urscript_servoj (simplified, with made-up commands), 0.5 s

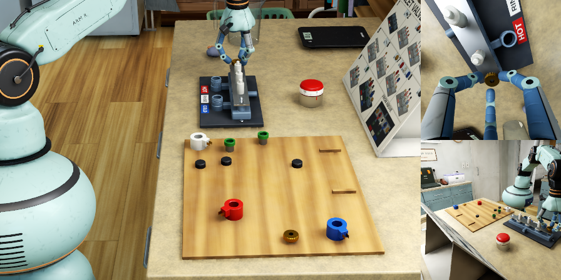R joints 46 61 40 5 74 -82, 472 -499 943, 1 -1 -100, 82 57 0, 33, tips 0 -25 146, 22 12 147, -21 11 146. Torso joints 287. Base. Camera -1285 -414 1697, 87 0 -50, -1 -100 -2
servoj([0.8008, 1.0625, 0.6966, 0.0925, 1.2875, -1.4340])
rq_move(196)
set_thumb([0.000, -0.025, 0.146])
set_index([0.022, 0.012, 0.147])
set_middle([-0.021, 0.011, 0.146])
set_torso([0.287])
set_base([0.000, 0.000, 0.0000])

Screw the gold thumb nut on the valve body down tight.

servoj([0.8025, 1.0722, 0.6931, 0.0978, 1.2847, -2.4909])
rq_move(195)
set_middle([-0.022, 0.012, 0.147])
set_base([0.000, 0.000, 0.0001])
